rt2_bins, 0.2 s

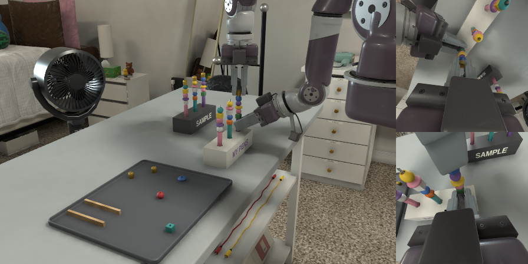R 479 49 853, 82 27 -51, 32 -95 0, 16. L 486 52 948, -1 0 -100, 77 64 -1, 14. Base. Camera -163 826 1206, 68 -65 -35, -69 -72 -1

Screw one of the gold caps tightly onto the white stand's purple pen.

0 128 128 128 128 128 128 255 128 128 128 128 128 128 254 128 128 128
